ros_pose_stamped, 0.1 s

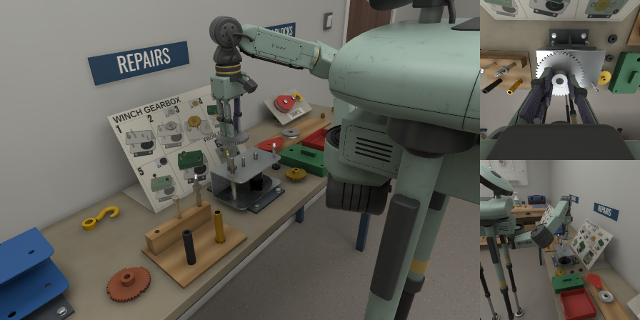R 589 -20 219, 0 0 -100, 2 -100 0, 27. Base. Camera 29 531 536, 62 -63 -47, -73 -68 -5
pose: {position: {x: 0.5889, y: -0.0202, z: 0.2192}, orientation: {x: 1.000, y: 0.011, z: 0.002, w: 0.001}}
gripper: {position: 0.0265}
base: {forward: 0.0000, left: 0.0000, turn_left: 0.000}

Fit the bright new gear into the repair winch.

pose: {position: {x: 0.5732, y: -0.0637, z: 0.2132}, orientation: {x: 1.000, y: 0.011, z: -0.001, w: 0.002}}
gripper: {position: 0.0207}
